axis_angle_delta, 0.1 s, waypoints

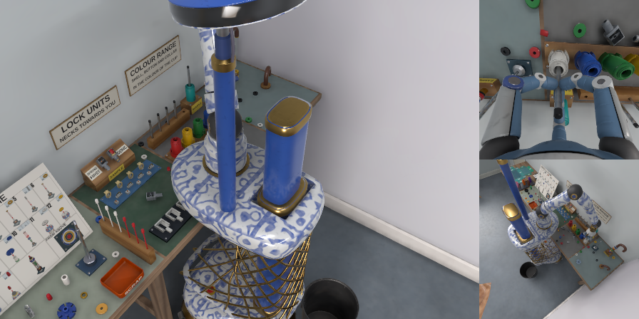R 370 -353 131, 0 0 -100, 44 90 0, 4, tips 0 -11 131, 8 4 131, -9 5 132. Base. Camera -625 876 1376, 40 -56 -72, -81 -58 0

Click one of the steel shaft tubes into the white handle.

position: 0.0 0.0 -0.1; gripper: 0.7; thumb: 0.0 -0.1 0.0; index: 0.2 0.1 0.0; middle: -0.2 0.1 0.0
